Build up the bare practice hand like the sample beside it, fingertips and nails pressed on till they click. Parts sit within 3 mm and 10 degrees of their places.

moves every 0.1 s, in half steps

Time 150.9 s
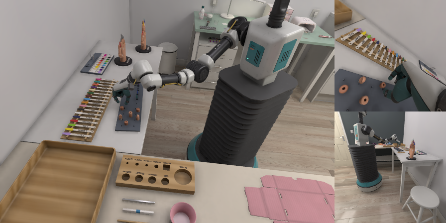C542 R455669453501600500403500523015t515526624i515568625m506543574r490540566l478539560e548637484

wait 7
R502496501
hold
hold
hold
hold
hold
hold
R503504500
R501514498500502503500
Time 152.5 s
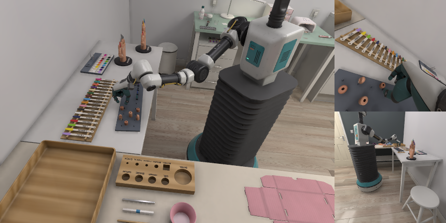C542 R455669453501600500403500523015t515526624i515568625m506543574r490540566l478539560e548637485

R503524500
R504528498
R504524498
R503516500t500505500i500495500
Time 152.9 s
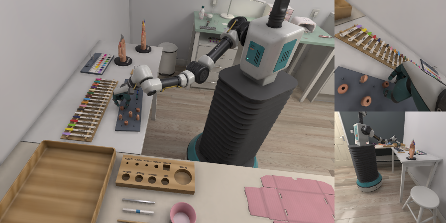C542 R455675453500600500403499524015t515526624i515568625m506543574r490540566l478539560e549639485

R503508500
R503504500i500495500
R503500500t500504500i500494500
Rt500504500
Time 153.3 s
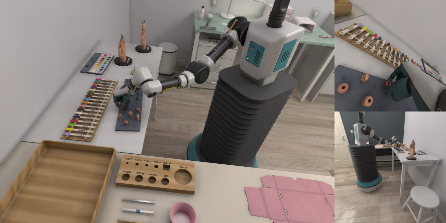C542 R454677453499600500403499524007t515531624i515562626m506543574r490540566l478539560e549639485

Rt500504500i501494500
Rt500503499i501495498
R503494500t501507498i502491497m500500497r500500498l500501498
R503480500t501512496i502489495r500500497l501500497
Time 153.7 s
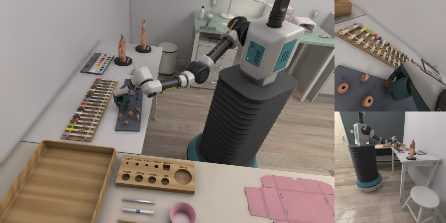C542 R454677453500600500403499524005t515531625i516559625m506543574r490540566l478539559e549639485

R502462504i501490496m500500497r500500497l501501497
R500450520t501513496i501489496m500500497r500500497l501501497
R496448540500498500500m500500497r500500497
R491444567500496500500m500500497r500500497l500500498
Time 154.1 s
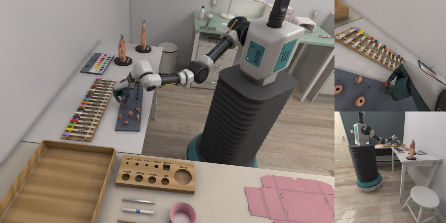C542 R454669457499600500403499523004t515533624i516559625m507544570r490540562l479540555e548639487

R489442585500494500500m500500497r500500497l500500498
R487444599500494500500
R488446600500494500500t502511497m500500497r500501497l500501498
R488448600501494498500
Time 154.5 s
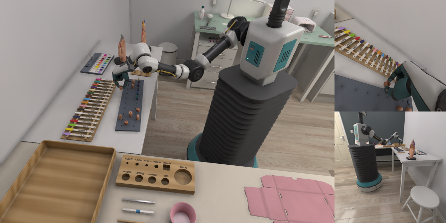C542 R451658476499600500402499519004t515533624i516559625m507544566r490540559l479540553e544643497

R488450600501494498500m500500497l500501498
R487450601500492500500m500501498r500501499
R487452601500492500500
R486452603500494500500
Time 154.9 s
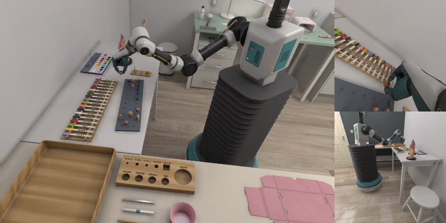C542 R448649497500600500401500514005t515533624i516559625m507545564r490541557l478541551e537643512

R487454601500494500500m500501499r499501499
R486454603502492501500
R486458603500492500500
R486458603500492500500
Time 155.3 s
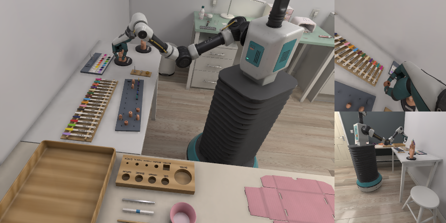C542 R444641518500600500400500509005t515533624i516559625m507546563r490542556l478541551e532639529

R487458604500494500500
R487458604500494500500
R487460604500494500500
R486462606500494503500
